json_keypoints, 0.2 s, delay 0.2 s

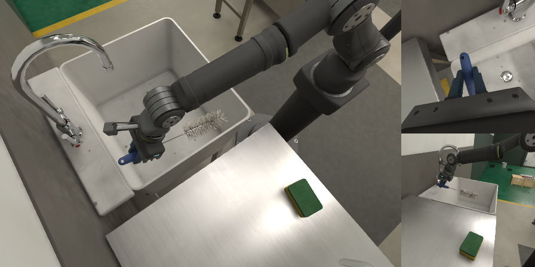R 811 -120 959, 46 -6 -88, -14 -99 0, 23. Camera 804 109 1594, -27 -26 -93, -81 58 7
{"arm": {"points": [755.8, -112.0, 1064.7, 814.4, -98.2, 958.7, 808.3, -141.0, 958.6]}}

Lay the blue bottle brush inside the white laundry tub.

{"arm": {"points": [719.3, -181.0, 999.0, 774.2, -182.7, 891.9, 770.3, -202.3, 892.0]}}
